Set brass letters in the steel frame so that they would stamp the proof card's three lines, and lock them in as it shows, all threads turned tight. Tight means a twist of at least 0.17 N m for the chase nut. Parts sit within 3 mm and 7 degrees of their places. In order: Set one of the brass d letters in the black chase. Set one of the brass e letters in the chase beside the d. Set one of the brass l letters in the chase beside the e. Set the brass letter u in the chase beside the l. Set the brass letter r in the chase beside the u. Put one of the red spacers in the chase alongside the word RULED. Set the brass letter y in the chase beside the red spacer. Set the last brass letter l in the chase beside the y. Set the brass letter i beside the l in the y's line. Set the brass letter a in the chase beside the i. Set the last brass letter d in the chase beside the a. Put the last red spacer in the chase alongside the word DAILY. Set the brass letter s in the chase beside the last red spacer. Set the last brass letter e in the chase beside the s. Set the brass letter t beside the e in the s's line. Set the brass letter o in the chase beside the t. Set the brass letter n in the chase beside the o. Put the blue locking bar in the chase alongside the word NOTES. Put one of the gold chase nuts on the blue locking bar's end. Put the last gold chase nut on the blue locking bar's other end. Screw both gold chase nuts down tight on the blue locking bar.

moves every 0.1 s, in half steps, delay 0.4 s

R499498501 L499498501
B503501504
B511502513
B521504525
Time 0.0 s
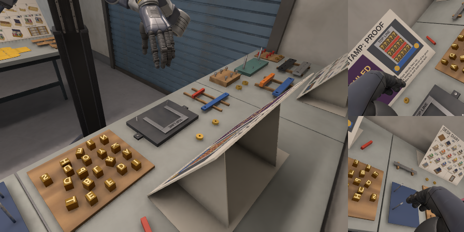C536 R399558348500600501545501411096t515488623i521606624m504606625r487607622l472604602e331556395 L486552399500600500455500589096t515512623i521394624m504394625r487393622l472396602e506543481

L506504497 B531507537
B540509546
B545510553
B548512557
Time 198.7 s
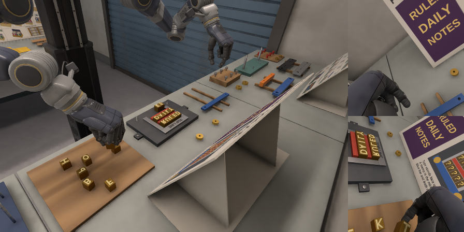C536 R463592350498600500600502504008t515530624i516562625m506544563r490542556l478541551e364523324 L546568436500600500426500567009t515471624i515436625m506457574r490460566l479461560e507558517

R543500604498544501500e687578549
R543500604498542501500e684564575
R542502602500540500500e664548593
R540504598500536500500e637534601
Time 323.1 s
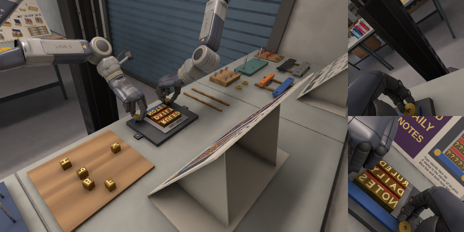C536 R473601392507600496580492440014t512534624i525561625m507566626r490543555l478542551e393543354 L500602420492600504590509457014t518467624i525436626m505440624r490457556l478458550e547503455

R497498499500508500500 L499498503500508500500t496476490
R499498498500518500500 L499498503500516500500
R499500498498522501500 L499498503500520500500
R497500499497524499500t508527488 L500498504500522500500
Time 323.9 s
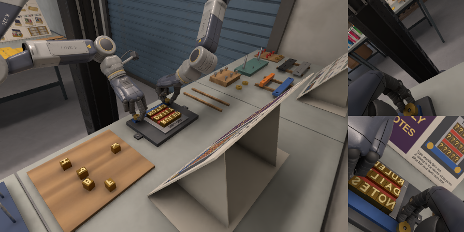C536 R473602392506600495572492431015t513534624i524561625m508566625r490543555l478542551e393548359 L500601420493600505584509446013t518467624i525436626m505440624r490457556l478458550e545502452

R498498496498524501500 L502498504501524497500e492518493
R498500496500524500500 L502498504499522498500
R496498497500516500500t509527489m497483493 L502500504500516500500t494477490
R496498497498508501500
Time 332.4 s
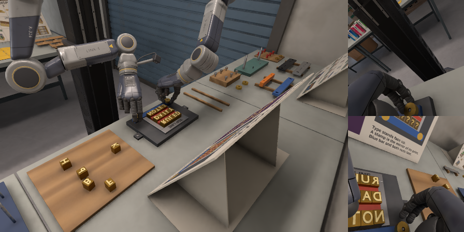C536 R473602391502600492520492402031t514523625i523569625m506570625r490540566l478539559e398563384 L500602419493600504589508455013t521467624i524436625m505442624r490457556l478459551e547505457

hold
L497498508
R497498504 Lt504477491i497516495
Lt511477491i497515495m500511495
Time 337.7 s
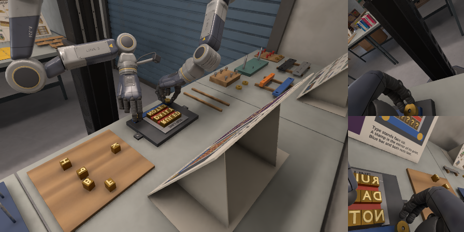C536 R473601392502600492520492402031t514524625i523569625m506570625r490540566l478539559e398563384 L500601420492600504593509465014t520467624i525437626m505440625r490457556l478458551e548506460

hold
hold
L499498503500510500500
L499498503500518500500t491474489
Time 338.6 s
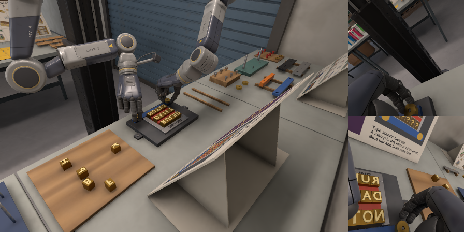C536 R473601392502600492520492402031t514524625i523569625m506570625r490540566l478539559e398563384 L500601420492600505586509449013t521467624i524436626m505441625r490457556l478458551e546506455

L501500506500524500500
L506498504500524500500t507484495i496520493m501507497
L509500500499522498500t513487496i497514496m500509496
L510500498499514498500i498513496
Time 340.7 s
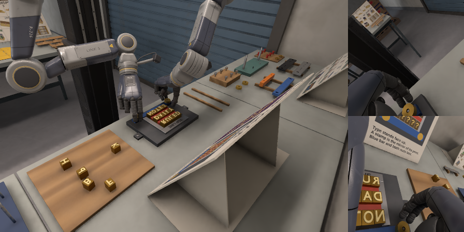C536 R473601392502600492521492402031t514524625i523569625m506570625r490540566l478539559e399563384 L500601420494600507562509422037t517482625i524430625m506430626r490460566l479461559e541505445

L499490503500424500500
L500494504498412501500
L500498504498414501500
L499508503500438500500
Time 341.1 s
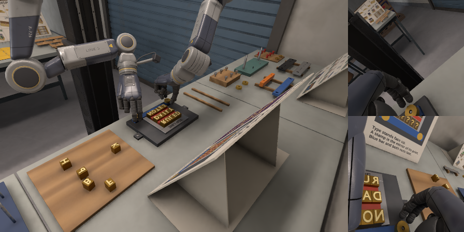C536 R473601392502600492520492402031t514524625i523569625m506570625r490540566l478539559e399563384 L500599420494600507570509429031t515476625i524431625m506430626r490460566l479461559e542504447

L498518501500466500500
L497514499500486500500
hold
hold
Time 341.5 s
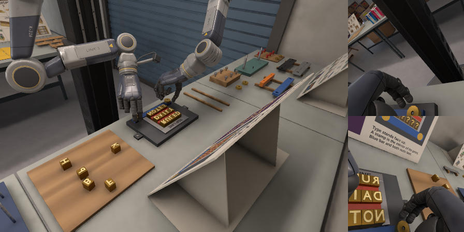C536 R473601392502600492520491402031t514524625i523569625m506570625r490540566l478539559e399563384 L500599420491600502598509483031t515476625i524431625m506430626r490460566l479461559e550504465

hold
Lt500494500i500504500m500505500
Li500505500
Lt500493500i500505500m500506500
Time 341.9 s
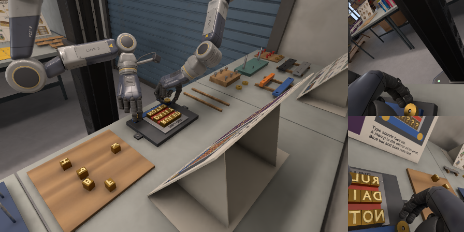C536 R473601392502600492520492402031t514524625i523569625m506570625r490540566l478539559e398563384 L500601420491600501599509493031t515476625i524431625m506430626r490460566l479461559e551505469

Lt500494500i500506500m500506500
Lt500494500i500501500m500506500
Lt500499499m500506499
L499500503t500492497i499506498m500503498
Lt501482494i498512497m500507496r500500497l500499498
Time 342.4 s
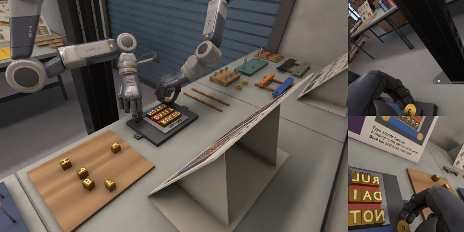C536 R473601392502600492520491402031t514524625i523569625m506570625r490540566l478539559e399563384 L500601420491600501599509493021t515471625i524434626m506435626r490460566l479461559e551505470

Lt502476492i498514496m500509495l501500497
Lr500500497l501499497
Lt502477492m499510496r500500497l501499498
Lt503474490i498515495m499511495r500500497l501499498
Lt503472489i498516495m499512495r500500497l500500498
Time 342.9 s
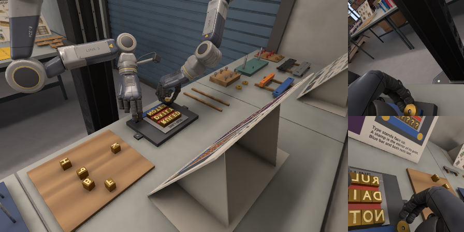C536 R473601392502600492520492402031t514524625i523569625m506570625r490540566l478539559e398563384 L500601420491600501599509493016t515468625i524436626m506440625r490459565l478461558e551505470

Lt503473490m500511495r500500497l500500498
Lt503475490i497515495m500510495l500500498
Lt503474490r500499497l500499498
Lm500511495l500499498
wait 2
L499500503500508500500t504471488i497517494m499512494r500499499l500499499
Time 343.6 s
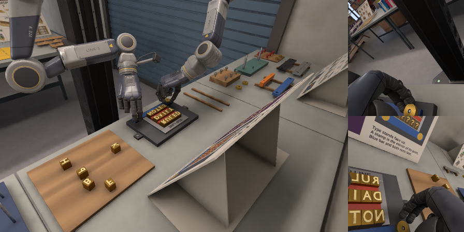C536 R473601392502600492520492402031t514524625i523569625m506570625r490540566l478539559e399563384 L500601420491600501599509493014t515468625i525436626m506440625r490460559l479460553e551505470

L499500503500518500500
L499500503500522500500r500499499
L499500503500522500500r499499499
L499500503500522500500
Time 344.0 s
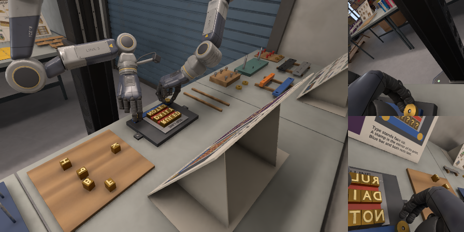C536 R473601392502600492520492402031t514524625i523569625m506570625r490540566l478539559e399563384 L500601420491600501599509492015t515468625i524436626m506440625r490459557l478459551e551505470

L499500503500522500500
L499500503500522500500
L499500503500524500500
L499500503500524500500t499472488i497518493m501511495
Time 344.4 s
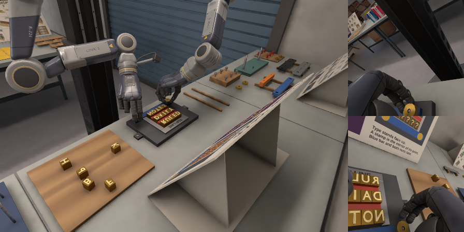C536 R473601392502600492520492402031t514524625i523569625m506570625r490540566l478539559e399563384 L500601420491600502597509477014t516467624i524436626m505440625r490457556l478458550e550506465

L500500504500522500500
hold
Lt495472489m501509496
hold
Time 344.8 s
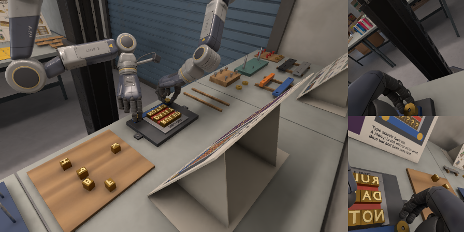C536 R473601392502600492520492402031t514524625i523569625m506570625r490540566l478539559e398563384 L500602420492600504592509461013t519467624i524436626m504442624r489457556l478458550e548506460

L501498506
L501498506500504500500
L501500506500510500500t493472488
L501500506500516500500
L501500506500522500500
L501500506500524500500t491473488
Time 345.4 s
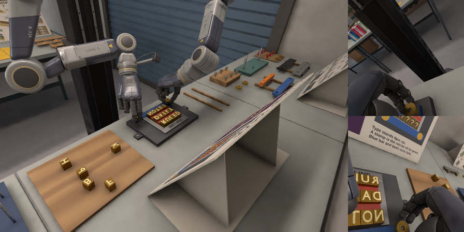C536 R473601391502600492520492402031t514524625i523569625m506570625r490540566l478539559e398563384 L500601419492600504589509455013t520467625i524436626m505442625r489457556l478458550e547506457

L501500506502524499500
L502500508502524499500
L504498509499524498500
L508498507499524498500t509483494i497520493
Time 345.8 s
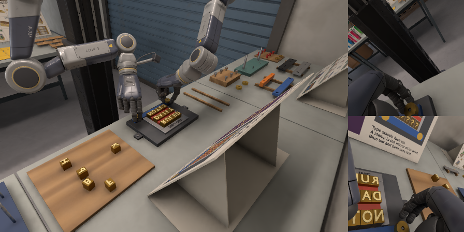C536 R473601391502600492520492402031t514524625i523569625m506570625r490540566l478539559e398563384 L500602419492600505584509446013t521466625i524435626m505442625r489457556l478458550e546506454

L510498506501524497500t511484495
L513500505501522497500t513482493i497516495m499508496
L515500499499514498500m499509496
Lt510488495i497514495
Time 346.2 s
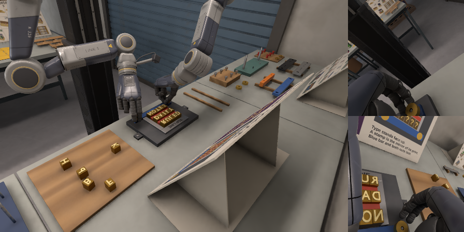C536 R472601391502600492520492402031t514524625i523569625m506570625r490540566l478539559e398563384 L499602419493600506574509433001t505457620i524437625m506446623r489457556l478458550e543506449

hold
R502500504 Li498515494m500512494
R500498504
R500492504500494500500 Lt509498499i498510496m500507495r500501502l501501502
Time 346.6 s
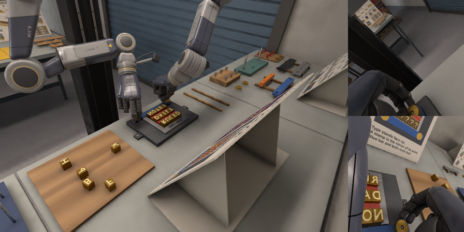C536 R472601392502600492520491402031t514524625i523569625m506570625r490540566l478539559e398563384 L498601420493600507563510423000t507449618i524440625m506444624r489457556l478458550e541505445

R501486502500484500500 Lt507514504i499499499m500497498r500501504l501503504
R503486501500456500500 Lt505526506i500492500m500489500r501502508l501502505
R501490502500428500500 Lt505527507i500490500m500490500r500501505l501502507
R496496502500416500500e474418375 Lt507529507i500491500l500501505
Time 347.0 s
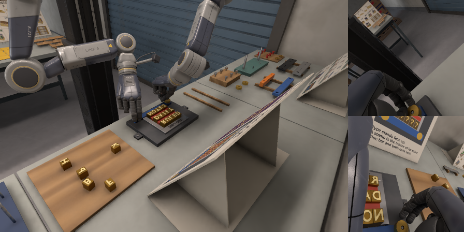C536 R472601392502600492520492402031t514524625i523569625m506570625r490540566l478539559e398563384 L498601420493599508563510423000t508448618i525440625m507442626r489457556l478458550e541505445

R496498502500414500500 Lt510528506i500497500r500500502
R497498504500414500500 Lt510518502r500500502
R495500504500418500500 Lt503500500r500500502
R494508505502440499500 Lt499493499r500500502
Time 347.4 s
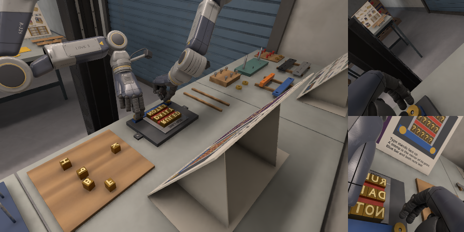C536 R473599391505600493550491414031t514524625i523570625m506570625r490540566l478539559e396556369 L499600420494600507563510423009t506457619i524433625m507433625r490460563l479461556e541505445

R495516503502464499500
R498514501500484500500 Lt498495500
hold
hold
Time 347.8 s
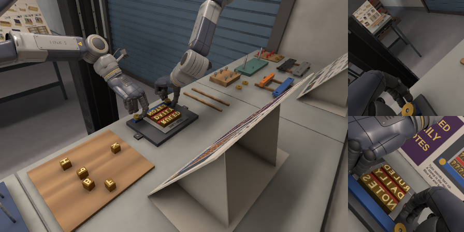C536 R473599391507600496591492460031t514524625i523570625m506570625r490540566l478539559e393534346 L500602420494600507563509423039t518484625i524430625m507431625r490460565l478461559e541505446

hold
hold
hold
Rt501506500i500495500m500495500
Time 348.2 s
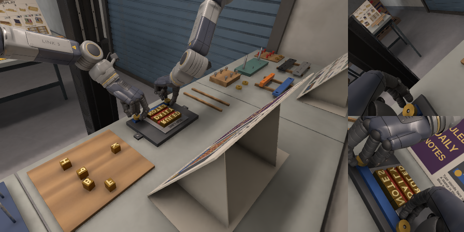C536 R472601391508600498597492476031t514524625i523570625m506570625r490540566l478539559e393528342 L500601420494600507563509423030t515476624i524430625m507431625r490460566l478461559e541505446

hold
Rt500506500i500495500m500499500
Rt500505500i500495500m500501500
Rt500505500i500499500
Rt500506500
Rt500502499i500497499m500498499
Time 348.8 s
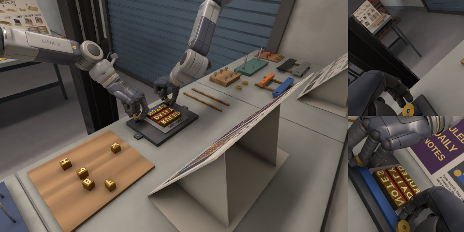C536 R472601391508600498597492475023t515529625i523566626m507567626r490540566l478539559e393528342 L500601420494600507563509423030t515476625i524430625m507431625r490460566l478461559e541505446

Rt501513495i499489497m499492497r500500499l500500499
Rt503524490i498483495m499486495r500500497l501500497
Ri498485495
Rr500500497l501501497
Rm500489496r500500497l500500498
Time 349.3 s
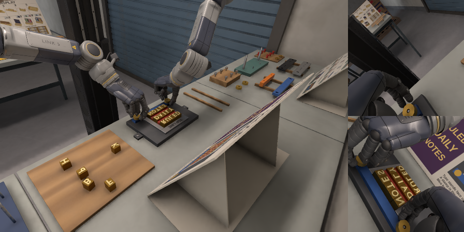C536 R472601391508600498597492475018t515533625i524565626m507568626r490540566l478539559e393528342 L500601420494600507563509423030t515476625i524430625m507431625r490460566l478461559e541505446

Rl500500498
Rr500500497l500500498
hold
R499498503500504500500r499501497l500501498
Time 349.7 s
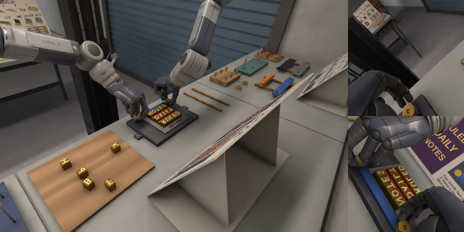C536 R472602391508600498597492475015t515535624i525562625m506566625r491540562l479540556e393528342 L500601420494600507563509423030t515476625i524430625m507431625r490460566l478461559e541505446

R501498502500514500500
R501498502500522500500
R501498502499524498500r500501499l500501498
R501498502499522498500t504525489m500488495
R501498502500522500500t505528487i497486495m499486494r500501499
R500498500500522500500t507531485i496484494m499484493r500501499
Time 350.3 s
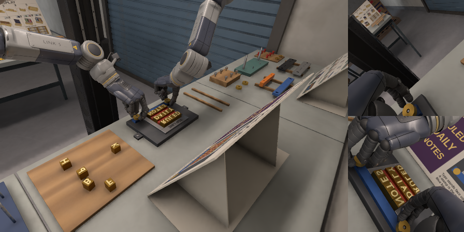C536 R472602391508600498595492471015t515534624i525562625m506567625r490541557l478541553e393530343 L500601420494600507563509423030t515476625i524430625m507431625r490460566l478461559e541505446

R500498500500522500500t508533485i496484494m499483493r500501499
R502498499500524500500m500484493
R502498499498524501500t510532484
R499498498497518499500
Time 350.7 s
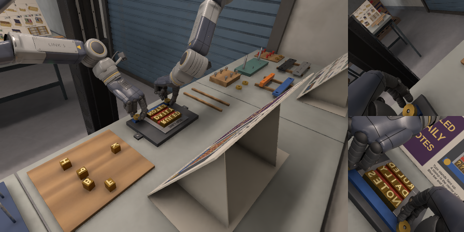C536 R472602392508600497589492455014t512535624i525561625m506567625r490542556l478542551e392537349 L500601420494600507563509423030t515476625i524430625m507431625r490460566l478461559e541505446

Rt513533484
hold
R498498496500502500500
hold
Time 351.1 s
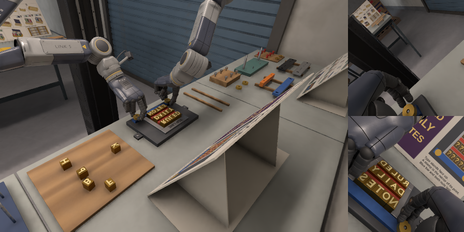C536 R473602392507600496580492441013t510535624i524560625m506566625r490543556l478542551e392544355 L500601420494600507563509423030t515476625i524430625m507431625r490460566l478461559e541505446

Rt515533484i496484494m499483493
R499498498500506500500
R499498498500514500500
R498498496498522501500t516533483i497484493
R498498496498524501500
R500498496498524501500
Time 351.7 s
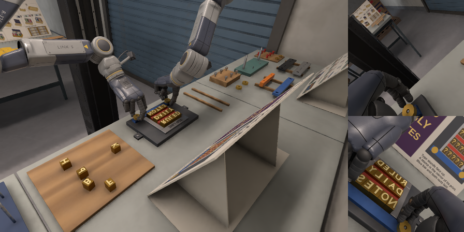C536 R473602392507600495578492438013t510535623i524560625m506567625r490543556l478542551e392545356 L500601420494600507563509423030t515476625i524430625m507431625r490460566l478461559e541505446

R501498497499524498500t517533483i495484493
R500498496499524498500
R500498496500526500500t519533483m499483492
R500498496498526501500
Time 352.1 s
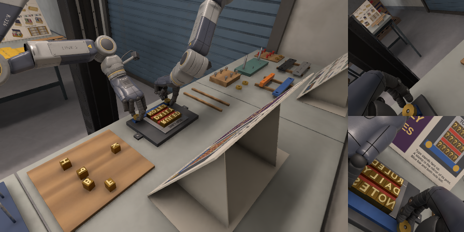C536 R473602392506600495570492429013t510535623i525559625m506567625r490543556l478542551e393549360 L500601420494600507563509423030t515476625i524430625m507431625r490460566l478461559e541505446

R498498496498524501500
R492498497499520503500t494520490i497487495
Rt493514493m500488495
hold
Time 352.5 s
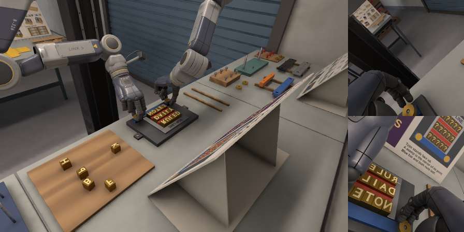C536 R473602392505600494557492418013t510535623i525559625m506567625r490543556l478542551e394554367 L500601420494600507563509423030t515476625i524430625m507431625r490460566l478461559e541505446

R490502507500500500500t493510495i499486495m500492498
Rt492505498i499489496m501495499r500500501l500500501
Rt493500500i500491497m501497499
R494506507t494498501i499493497m500498499r500499502
